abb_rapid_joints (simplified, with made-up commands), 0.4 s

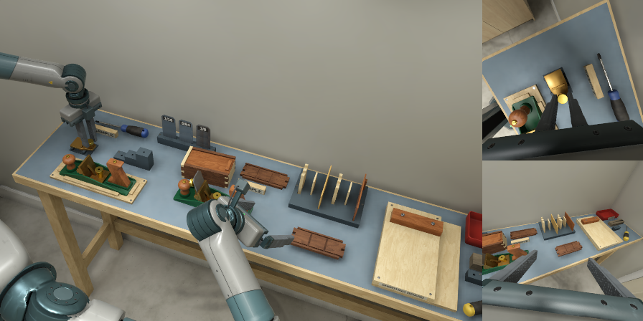R joints 56 67 -27 138 -123 103 61, 565 -414 237, 73 -15 -67, -21 -98 0, 128. L joints 110 50 -119 102 -80 74 139, 604 328 48, 0 -1 -100, 100 2 0, 25. Torso joints 674. Base. Camera -80 -747 1200, 58 38 -72, 59 -81 4
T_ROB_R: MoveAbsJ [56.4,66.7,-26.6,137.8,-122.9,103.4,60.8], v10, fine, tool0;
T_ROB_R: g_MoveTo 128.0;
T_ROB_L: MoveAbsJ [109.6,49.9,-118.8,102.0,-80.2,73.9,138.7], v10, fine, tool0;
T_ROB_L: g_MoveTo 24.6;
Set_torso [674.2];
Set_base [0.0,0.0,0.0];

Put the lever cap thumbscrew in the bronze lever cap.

T_ROB_L: MoveAbsJ [109.4,49.9,-118.9,102.0,-80.4,73.8,138.7], v10, fine, tool0;
T_ROB_L: g_MoveTo 0.0;
Set_base [0.1,0.0,0.0];
